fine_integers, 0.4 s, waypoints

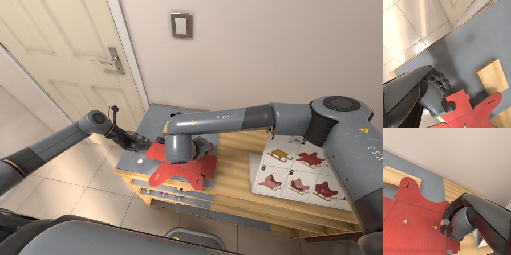R 422 44 118, 0 0 -100, 86 -50 0, 13, tips 16 32 124, 25 62 124, 6 62 124, -14 43 56. L 464 288 83, 10 -94 -32, -2 -32 95, 29, tips 17 -23 123, 26 -69 124, 6 -70 125, -13 -40 66. Base. Head 10 50. Camera 126 13 648, 63 11 -77, 17 -99 0
42164,4381,11782,27221,15638,48,1340,1642,3206,12366,2489,6214,12419,560,6176,12407,-1360,4318,5610,46422,28792,8294,18934,520,1063,2942,1709,-2349,12349,2555,-6926,12445,560,-6956,12484,-1311,-4028,6643,0,0,0,1729,8736

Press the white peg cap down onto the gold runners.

42160,4361,11713,27158,15762,69,0,1809,4742,11885,2487,5520,12194,560,5350,12075,-1340,4328,5611,46557,28585,9414,20292,-1288,-738,2972,1720,-2356,12351,2515,-6938,12442,560,-6964,12481,-1317,-4033,6682,0,0,-1,1721,8710
